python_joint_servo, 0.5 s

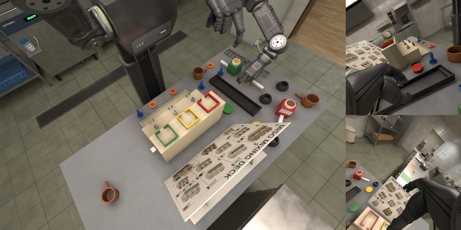R joints 139 14 -100 102 100 -81 87, 434 45 474, 0 0 -100, 100 0 0, 81, tips 13 -11 103, 20 89 104, 5 89 105, -8 34 56, -18 33 50. L joints 45 66 -65 89 122 -69 -74, 416 283 88, -23 -16 -96, -13 98 -13, 22, tips 13 -22 104, 20 -57 106, 5 -57 105, -8 -34 56, -18 -33 50. Torso joints 749. Base. Camera 672 -268 750, -43 22 -88, 62 78 -10
right.servo_j([2.428, 0.244, -1.740, 1.789, 1.746, -1.413, 1.515])
right.gripper.move(0.081)
right.move_thumb(0.013, -0.011, 0.103)
right.move_index(0.020, 0.089, 0.104)
right.move_middle(0.005, 0.089, 0.105)
right.move_ring(-0.008, 0.034, 0.056)
right.move_little(-0.018, 0.033, 0.050)
left.servo_j([0.794, 1.153, -1.130, 1.548, 2.134, -1.212, -1.289])
left.gripper.move(0.022)
left.move_thumb(0.013, -0.022, 0.104)
left.move_index(0.020, -0.057, 0.106)
left.move_middle(0.005, -0.057, 0.105)
left.move_ring(-0.008, -0.034, 0.056)
left.move_little(-0.018, -0.033, 0.050)
torso.move(0.749)
base.move(0.000, 0.000, 0.000)

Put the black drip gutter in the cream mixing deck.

right.servo_j([2.428, 0.243, -1.740, 1.787, 1.747, -1.413, 1.515])
right.move_thumb(0.013, -0.010, 0.103)
right.move_little(-0.017, 0.032, 0.051)
left.servo_j([0.822, 1.055, -1.191, 1.444, 2.116, -1.268, -1.384])
left.gripper.move(0.021)
left.move_middle(0.005, -0.056, 0.105)
left.move_ring(-0.008, -0.034, 0.055)
